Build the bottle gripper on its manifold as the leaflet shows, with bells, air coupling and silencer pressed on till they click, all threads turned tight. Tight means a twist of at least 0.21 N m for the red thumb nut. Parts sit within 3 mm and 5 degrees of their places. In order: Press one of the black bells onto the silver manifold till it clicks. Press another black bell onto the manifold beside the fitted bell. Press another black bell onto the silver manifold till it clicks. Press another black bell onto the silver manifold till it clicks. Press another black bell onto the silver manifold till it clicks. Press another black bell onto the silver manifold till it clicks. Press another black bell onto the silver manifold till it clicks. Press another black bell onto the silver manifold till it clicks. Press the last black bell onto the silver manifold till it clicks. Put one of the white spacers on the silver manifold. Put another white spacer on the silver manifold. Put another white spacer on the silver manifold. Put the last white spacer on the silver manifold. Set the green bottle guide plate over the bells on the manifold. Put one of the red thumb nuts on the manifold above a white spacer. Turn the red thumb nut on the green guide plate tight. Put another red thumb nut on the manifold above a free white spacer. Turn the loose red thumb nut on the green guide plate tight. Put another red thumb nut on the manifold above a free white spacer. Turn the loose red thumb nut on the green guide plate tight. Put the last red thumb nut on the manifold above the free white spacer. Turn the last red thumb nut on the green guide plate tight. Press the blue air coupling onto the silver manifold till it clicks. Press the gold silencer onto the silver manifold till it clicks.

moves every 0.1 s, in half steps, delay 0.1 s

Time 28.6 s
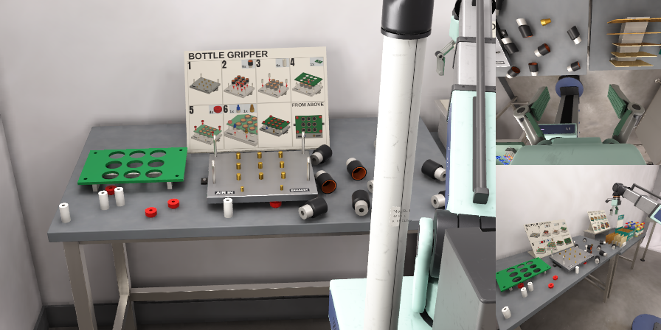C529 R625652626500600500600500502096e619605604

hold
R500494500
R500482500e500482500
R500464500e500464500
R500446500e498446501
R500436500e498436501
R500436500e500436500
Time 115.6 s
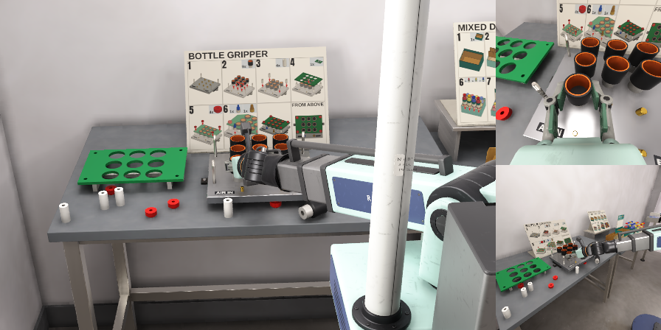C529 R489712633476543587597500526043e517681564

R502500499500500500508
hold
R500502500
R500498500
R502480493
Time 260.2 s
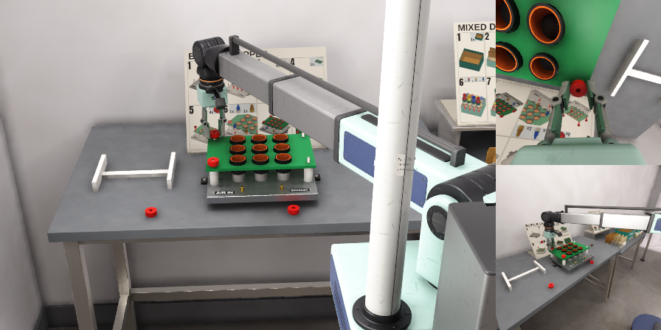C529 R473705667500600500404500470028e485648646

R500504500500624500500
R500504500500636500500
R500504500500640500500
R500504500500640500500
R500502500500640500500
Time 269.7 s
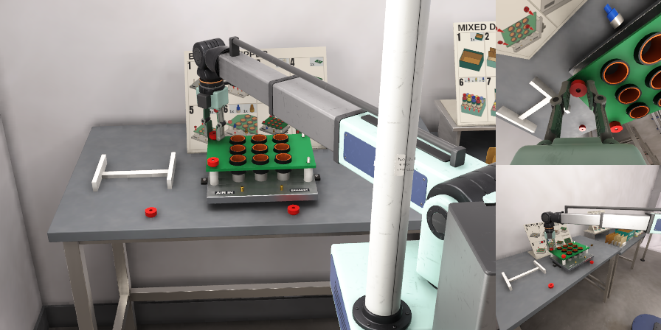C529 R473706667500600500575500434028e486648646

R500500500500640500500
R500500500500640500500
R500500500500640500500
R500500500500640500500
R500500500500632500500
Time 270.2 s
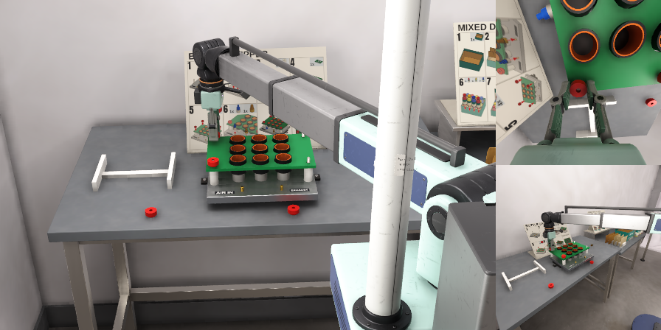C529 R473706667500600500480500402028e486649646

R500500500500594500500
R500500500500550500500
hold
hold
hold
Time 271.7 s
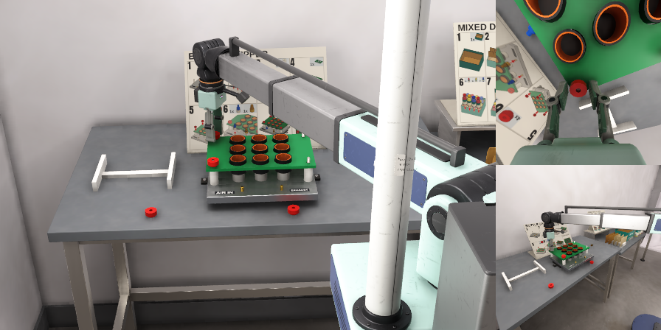C529 R473706667500600500471500404037e485649646

R500500500500360500500
R500500500500360500500
R500500500500360500500
R500500500500360500500
R500500500500360500500
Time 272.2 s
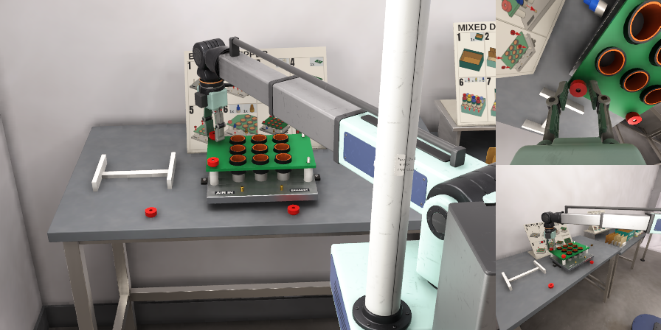C529 R473706667500600500568500426037e486649645

R500500500499360498500
R500500500499360498500
R500500500500360500500
R500500500500360500500
R500500500500360500500
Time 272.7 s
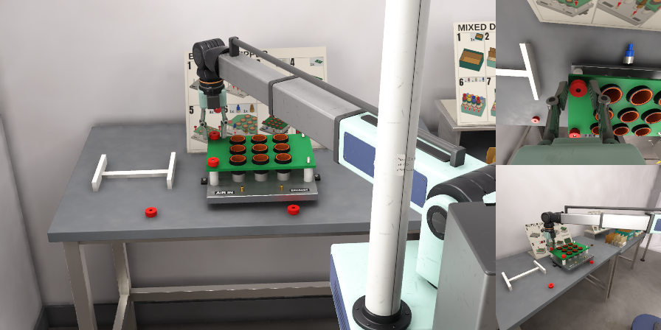C529 R473706667500600500598500521037e485649646

R500500500500360500500
R500500500500360500500
R500500500500360500500
R500500500500360500500
R500500500500360500500
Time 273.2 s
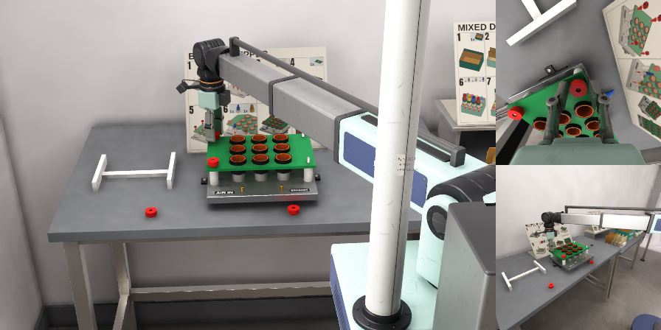C529 R473706667500600500531500595037e486649646

R500500500500360500500
R500500500500358500500
R500500500500358500500
R500500500500360500500
R500500500500360500500
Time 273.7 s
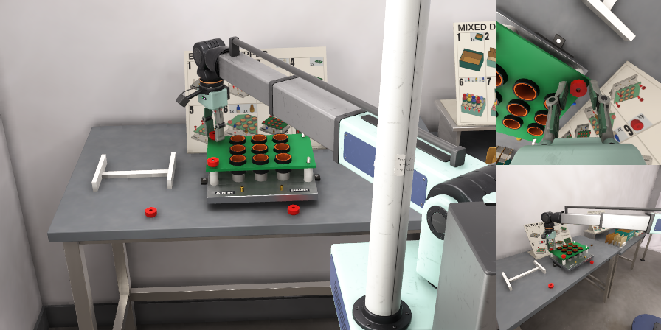C529 R473706667500600500433500574037e486649646

R500500500500360500500
R500500500500360500500
R500500500500368500500
R500500500500406500500
R500500500500450500500
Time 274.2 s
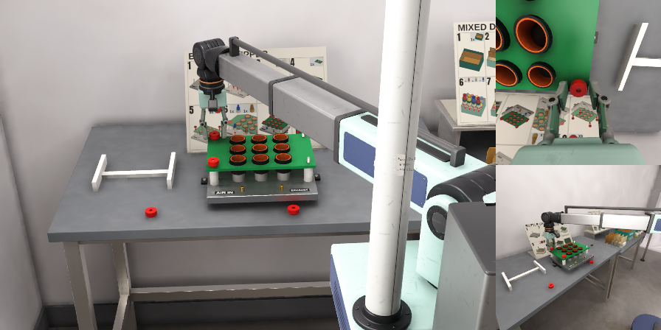C529 R473706667500600500402500482037e485649646

hold
R500500500500496500481
hold
hold
hold
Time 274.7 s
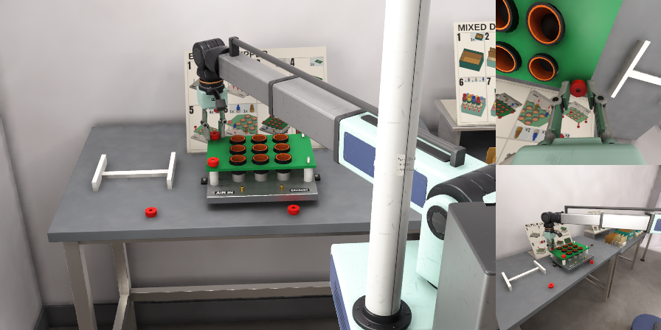C529 R473706667500600500405500469028e485649646

R500500500500510500500
R500500500500548500500
R500502500500592500500
R500502500500624500500
R500502500500636500500
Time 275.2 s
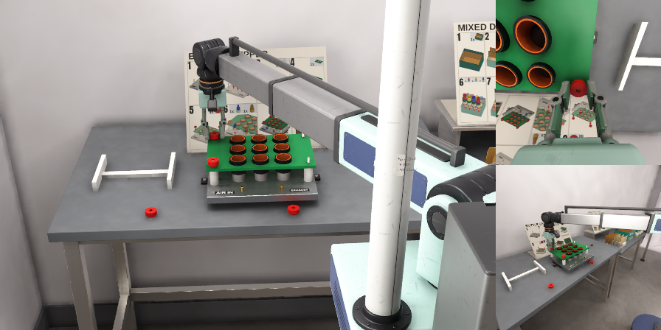C529 R473706667500600500400500501028e485649646

R500502500500638500500
R500500500500640500500
R500500500500640500500
R500502500500640500500
R500502500500640500500
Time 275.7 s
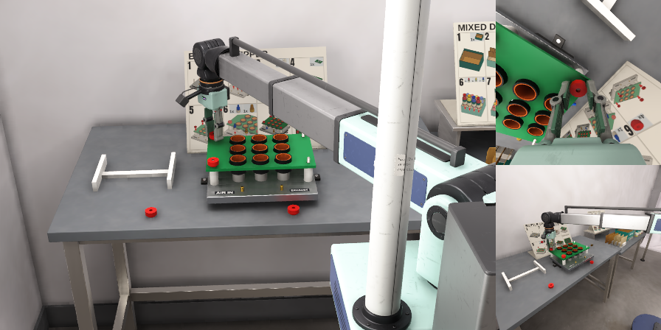C529 R473706667500600500450500587028e486649646

R500502500500640500500
R500502500500642500500
R500502500500642500500
R500502500500640500500
R500502500500640500500
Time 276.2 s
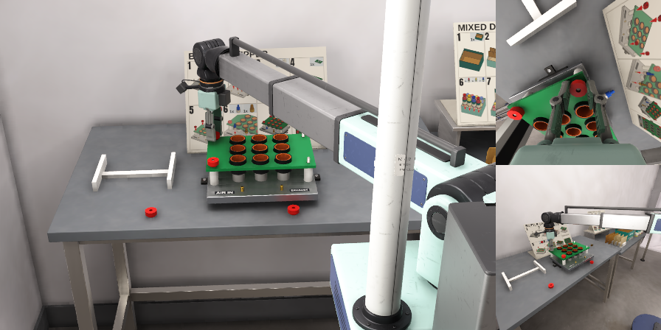C529 R473706667500600500550500587028e486649646

R500502500500640500500
R500502500500640500500
R500502500500640500500
R500502500500640500500
R500502500500640500500
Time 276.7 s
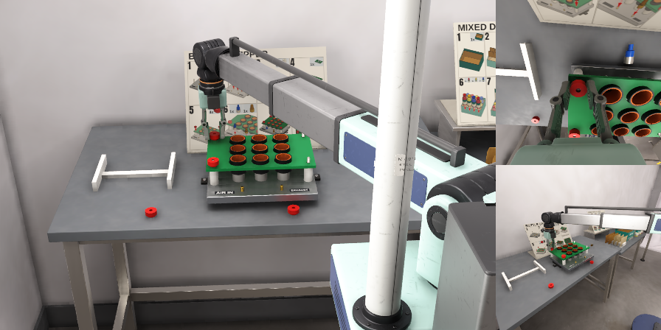C529 R473706667500600500600500501028e486649646

R500502500500640500500
R500502500500642500500
R500502500500642500500
R500502500500640500500
R500502500500640500500
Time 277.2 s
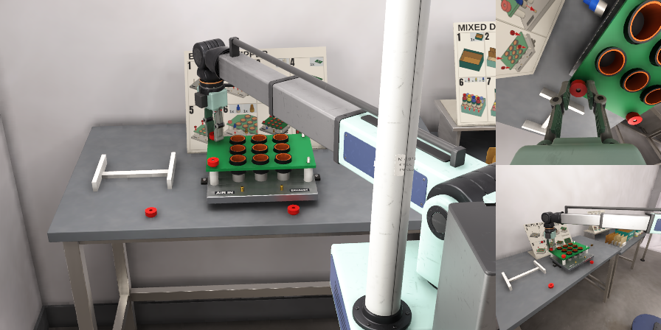C529 R473706667500600500551500414028e486649646

R500502500500640500500
R500502500500640500500
R500502500500640500500
R500502500500634500500
R500502500500594500500
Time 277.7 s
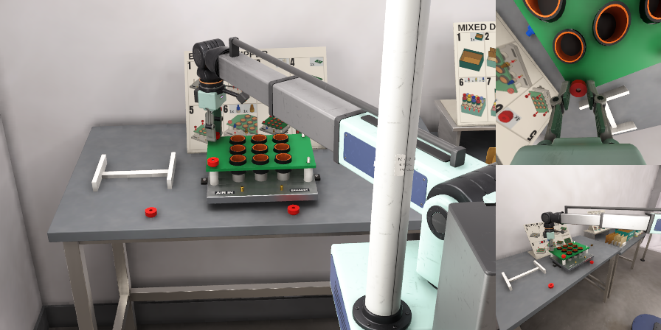C529 R473706667500600500451500413028e485649646

R500502500500550500500
hold
hold
hold
R500500500500500500510
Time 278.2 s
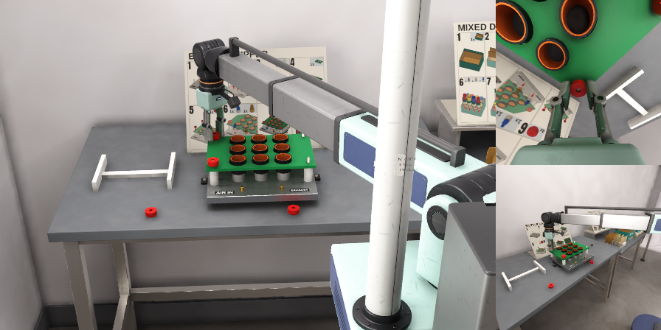C529 R473706667500600500426500432028e485649646

R500500500500500500509
hold
R500500500
R500500500500490500500
R500500500500452500500
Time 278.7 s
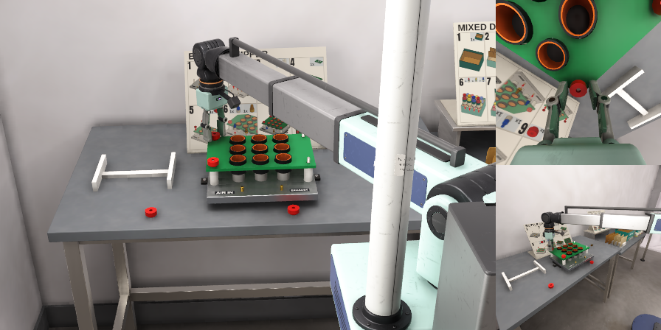C529 R473706667500600500426500432037e485649646

R500500500500408500500
R500500500500376500500
R500500500500364500500
R500500500500362500500
R500500500500360500500
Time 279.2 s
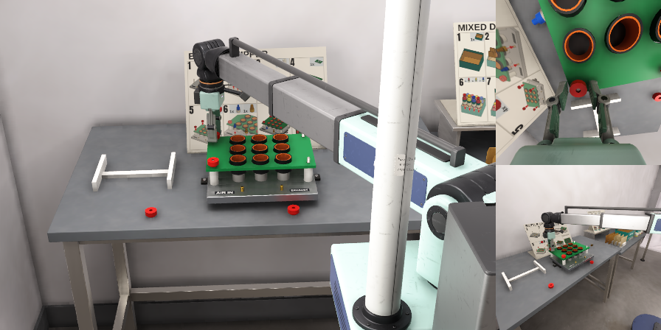C529 R473706667500600500491500400037e485649646

R500500500500360500500
R500500500500360500500
R500500500500360500500
R500500500500360500500
R500500500500360500500
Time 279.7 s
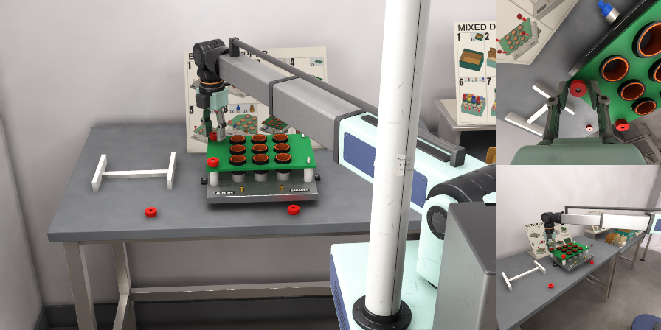C529 R473706667500600500581500442037e486649645

R500500500499360498500
R500500500499360498500
R500500500500360500500
R500500500500360500500
R500500500500360500500
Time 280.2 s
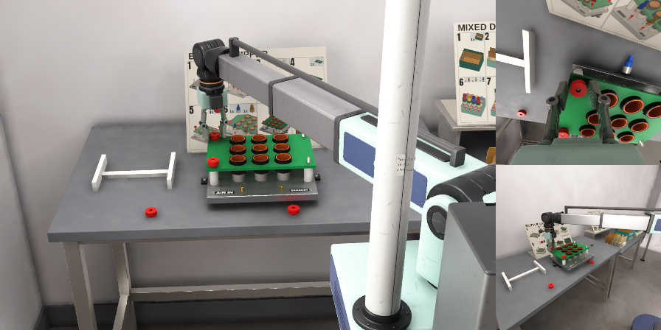C529 R473706667500600500591500541037e485649646

R500500500500360500500
R500500500500358500500
R500500500500358500500
R500500500500360500500
R500500500500360500500
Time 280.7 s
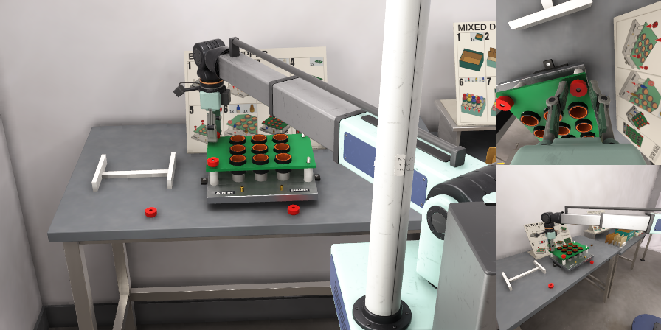C529 R473706667500600500510500600037e486649646

R500500500500360500500
R500500500500360500500
R500500500500360500500
R500500500500360500500
R500500500500360500500
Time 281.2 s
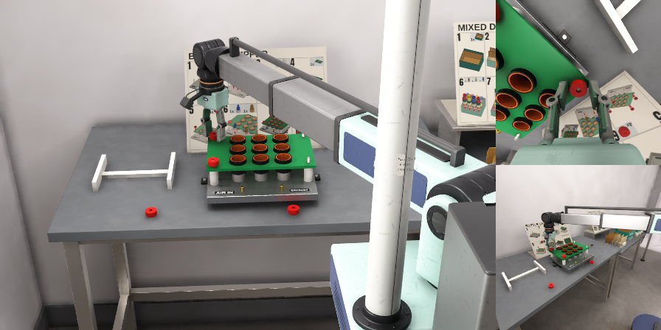C529 R473706667500600500419500559037e486649646

R500500500500360500500
R500500500500368500500
R500500500500406500500
R500500500500450500500
hold
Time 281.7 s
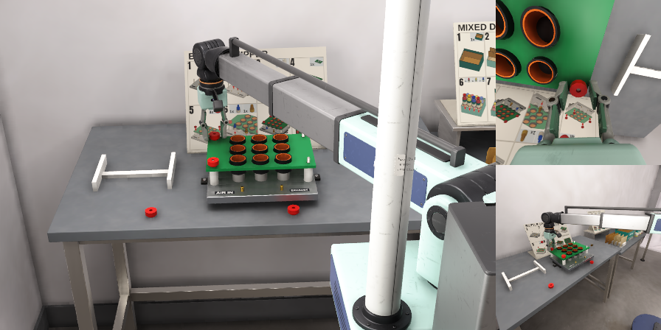C529 R473706667500600500404500473037e485649646

R500500500500496500481
hold
hold
hold
hold
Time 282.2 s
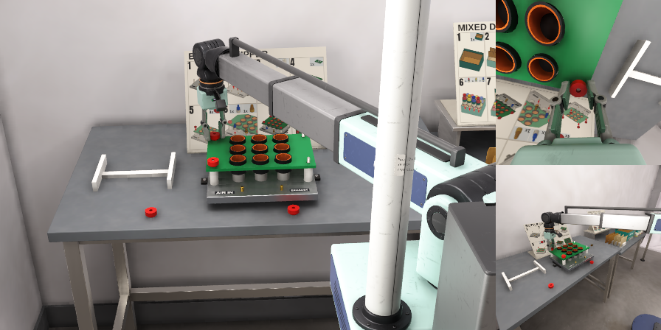C529 R473706667500600500405500469029e485649646

hold
R500500500500508500500
R500500500500548500500
R500500500500592500500
R500500500500624500500
R500500500500636500500
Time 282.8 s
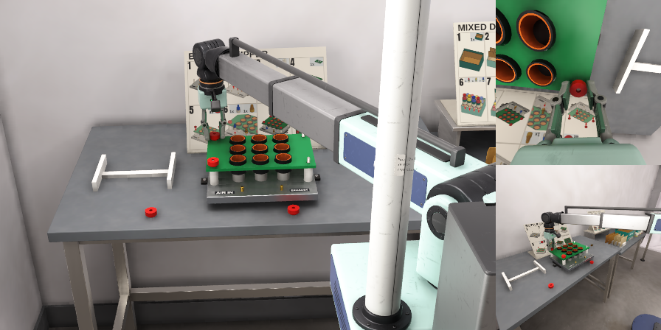C529 R473706667500600500400500492028e485649646

R500500500500640500500
R500500500500640500500
R500500500500640500500
R500500500500640500500
R500500500500640500500
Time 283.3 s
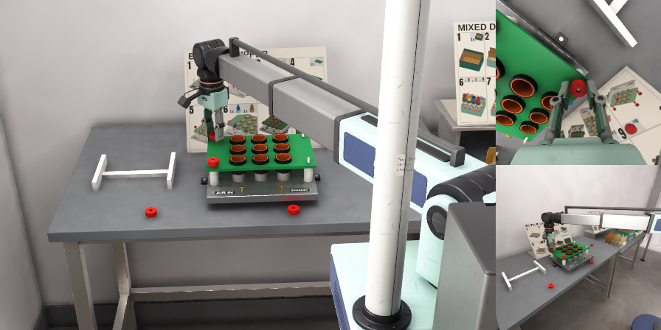C529 R473706667500600500441500581028e486649646

R500500500500640500500
R500500500500640500500
R500500500500640500500
R500500500500640500500
R500500500500642500500
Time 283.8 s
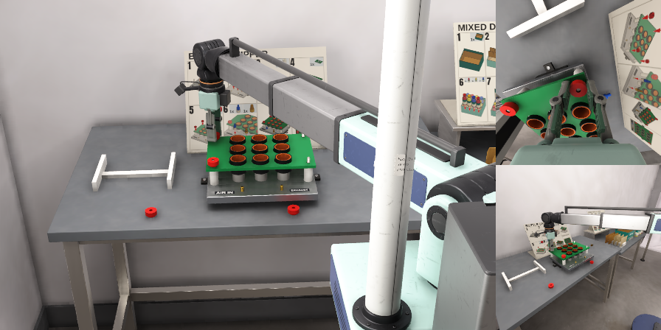C529 R473706667500600500540500592028e486649646

R500500500500642500500
R500500500500640500500
R500500500500640500500
R500500500500640500500
R500500500500640500500
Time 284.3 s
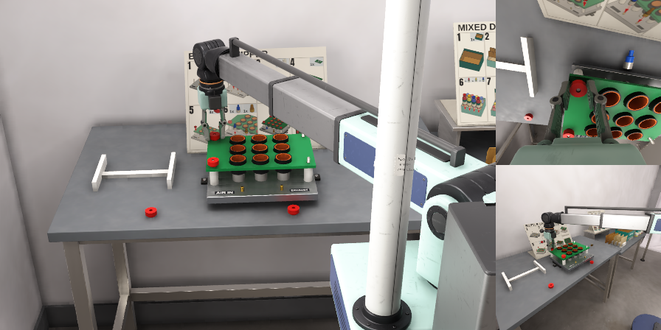C529 R473706667500600500599500511028e486649646

R500500500500640500500
R500500500500640500500
R500500500500640500500
R500500500500640500500
R500500500500642500500
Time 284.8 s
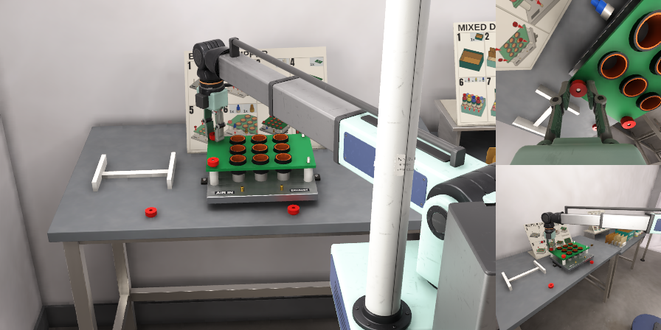C529 R473706667500600500560500420028e486649646

R500500500500642500500
R500500500500640500500
R500500500500640500500
R500500500500632500500
R500500500500594500500
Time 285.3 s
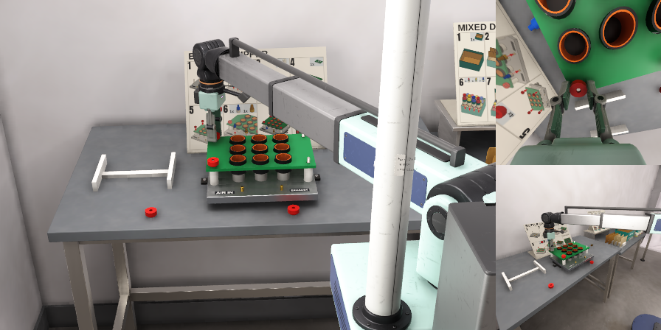C529 R473706667500600500461500408028e485649646

R500500500500550500500
hold
hold
hold
R500500500500500500510
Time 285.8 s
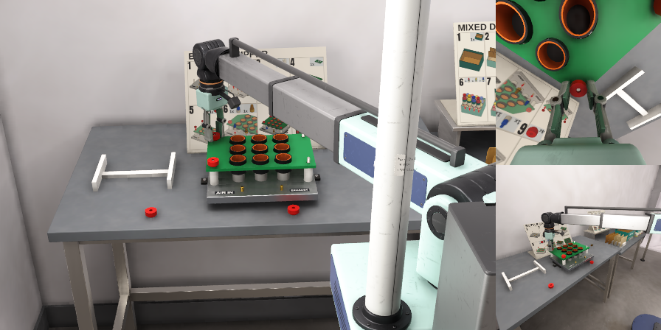C529 R473706667500600500427500432028e485649646

R500500500500500500508
hold
hold
R500500500500492500500
R500500500500458500500
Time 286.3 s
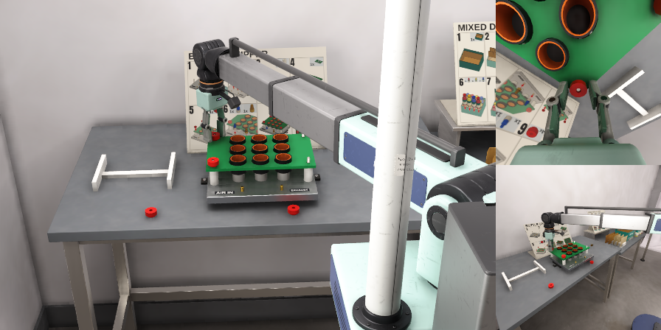C529 R473706667500600500427500432037e485649646

R500500500500416500500
R500500500500386500500
R500500500500374500500
R500500500500372500500
R500500500500372500500
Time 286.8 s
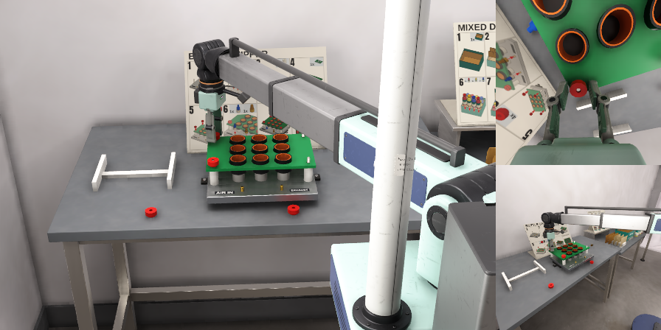C529 R473706667500600500476500403037e485649646

R500500500500372500500
R500500500500372500500
R500500500500372500500
R500500500500370500500
R500500500500370500500
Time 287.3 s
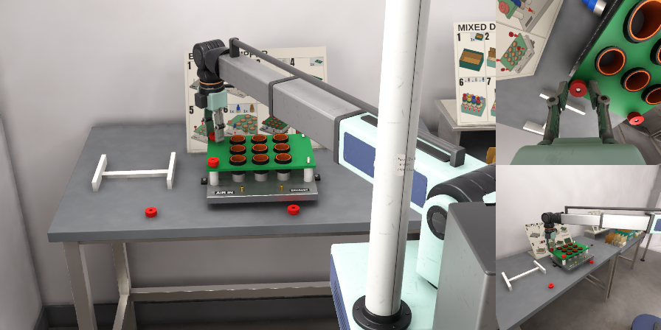C529 R473706667500600500565500424037e486649645

R500500500500370500500
R500500500500372500500
R500500500500372500500
R500500500499372498500
R500500500499378498500
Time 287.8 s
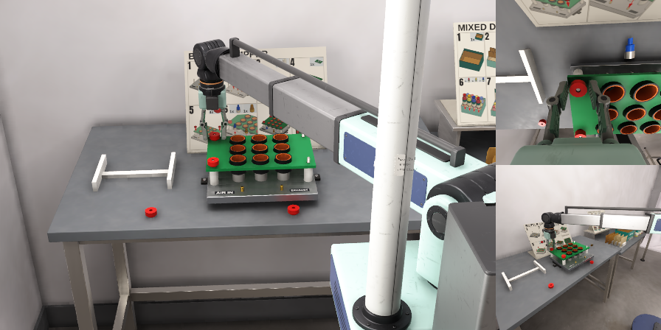C529 R473706667500600500599500510037e486649645

R500500500500414500500
R500500500500454500500
hold
R500500500500498500481
hold
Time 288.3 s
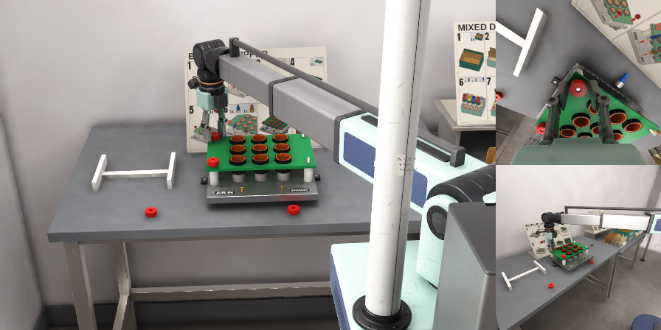C529 R473706667500600500578500563037e486649646

hold
hold
hold
hold
hold
hold
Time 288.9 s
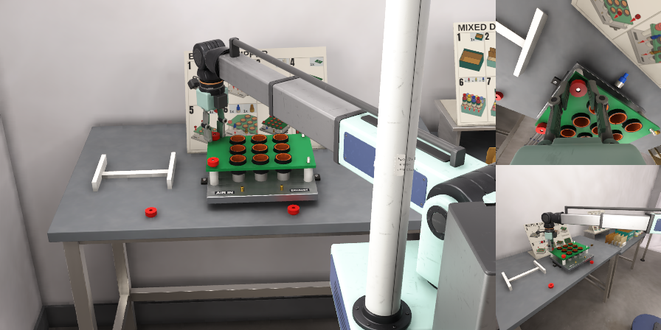C529 R473706667500600500578500562029e486649646

R500500500502506499500
R500500500502540499500
R500500500500580500500
R500500500500610500500
R500500500500620500500
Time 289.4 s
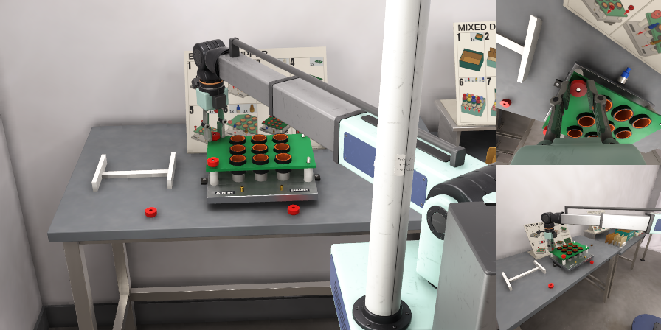C529 R473706667500600500589500546028e486649646

R500500500500622500500
R500500500500624500500
R500500500500624500500
R500500500500624500500
R500500500500624500500
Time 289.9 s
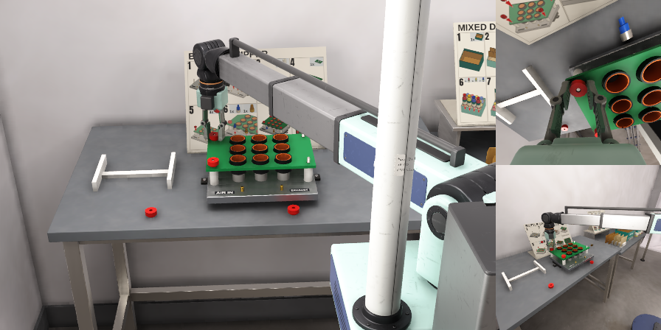C529 R473706667500600500591500458028e486649646

R500500500500624500500
R500500500500624500500
R500500500500624500500
R500500500500624500500
R500500500500618500500
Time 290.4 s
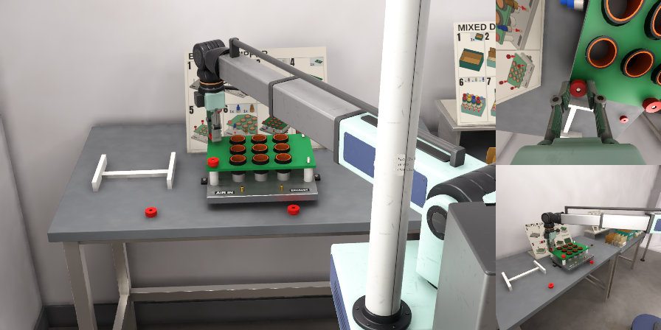C529 R473706667500600500522500403028e486649646

R500500500500586500500
R502500499500548500500
hold
hold
R500500500
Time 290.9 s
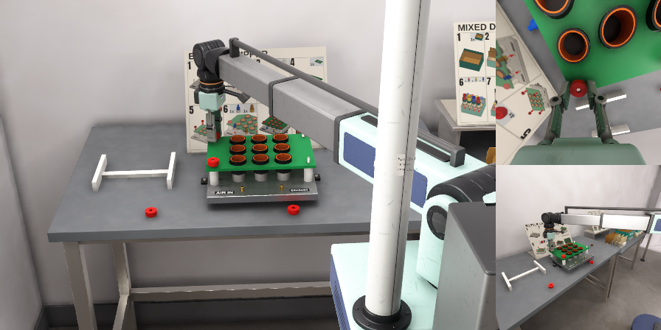C529 R473706667500600500468500405029e486649646

R500500500500502500510
R500500500500502500509
hold
hold
R500496500
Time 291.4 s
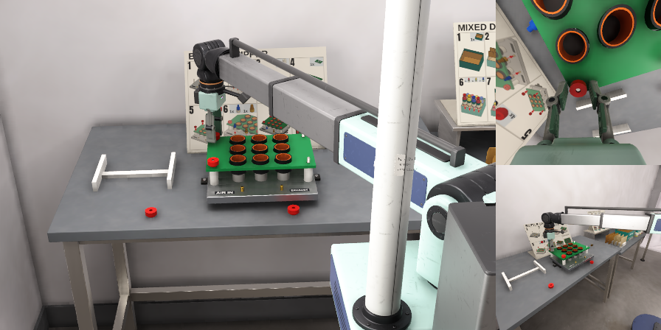C529 R473706667500600500468500405038e486649645

R500478500
R497458497500494500500
R487450479500470500500
R474458461500444500503
R465480448500430500500
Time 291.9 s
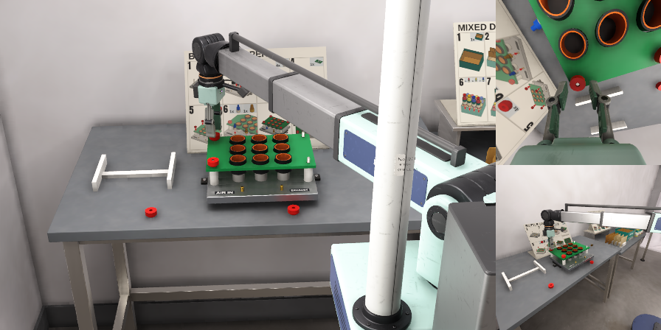C529 R472701666500600500472500404038e485644645

R463500442500428500500
R459516438500426500500
R456524435500424500500
R454528429500420500500
R452528427500416500500
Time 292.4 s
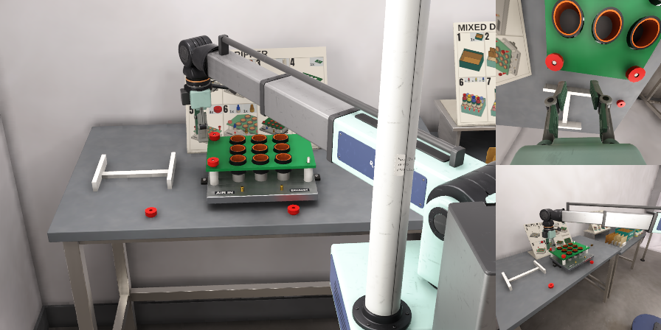C529 R464700654500600500525500403041e478644633

R451528426500414500503
R451528426500414500500
R451530426499414498500
R451530426499414498500
R451528426500414500500
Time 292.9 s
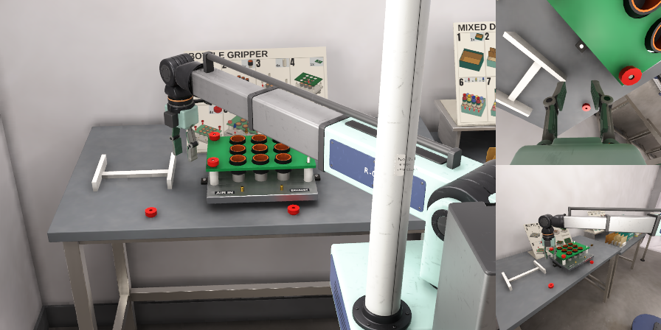C529 R454707638500600500578500437044e469649619

R451528426500416500500
R451528426500416500500
R452530427500414500503
R451530426498414501500
R452528427498416501504
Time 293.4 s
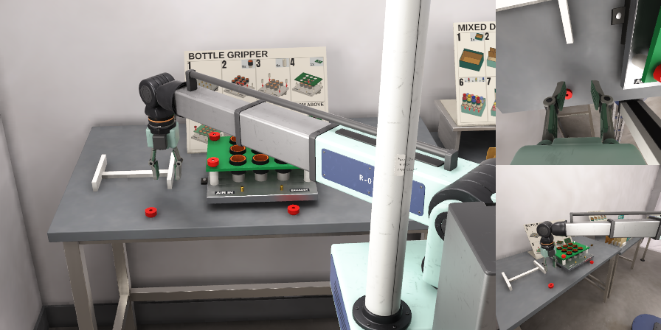C529 R443713622500600501600500496044e460655604

R455526433500422500500
R461522444500434500500
R476514463500456500500
hold
R498502494
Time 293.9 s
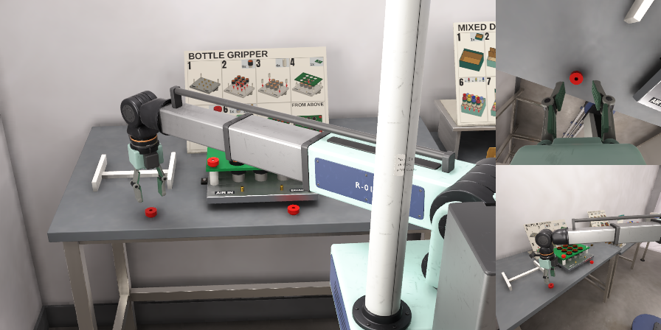C529 R434718609500600501588500548048e452659592

hold
hold
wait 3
R500516500
R500534500
R501552502
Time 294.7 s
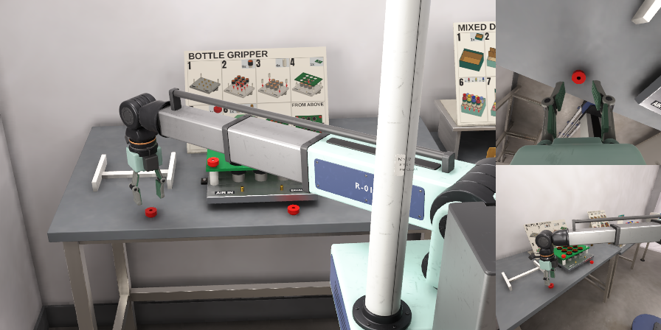C529 R433720608500600500586500550048e452660592

R500556503
R501546502
R500530500
R500514500
R500506500500500500470
